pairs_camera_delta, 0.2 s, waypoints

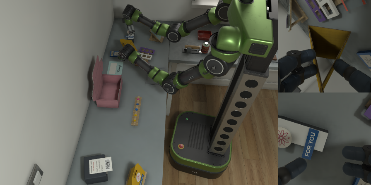R -68 -467 1925, 11 59 80, 35 73 -59, 43, tips 0 -31 130, 12 29 131, -12 29 131. L -74 -294 1771, 22 -37 90, -71 57 41, 21, tips 0 20 145, 12 -21 146, -12 -16 146. Base. Camera 1300, -1 -64 -77

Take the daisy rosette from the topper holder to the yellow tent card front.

R: position x=-6 y=-40 z=+33 rotation rx=-0.5 ry=+0.0 rz=+6.4 grip=+1 thumb thumb_x=+0 thumb_y=-1 thumb_z=+0 index index_x=+0 index_y=+0 index_z=+0 middle middle_x=+0 middle_y=+0 middle_z=+0 | L: position x=-12 y=-20 z=+32 rotation rx=+1.7 ry=+1.9 rz=-16.8 grip=-14 thumb thumb_x=+0 thumb_y=-10 thumb_z=-3 index index_x=+0 index_y=+11 index_z=-3 middle middle_x=+0 middle_y=+9 middle_z=-3 | base forward=+0 left=+0 turn_left=+0.0
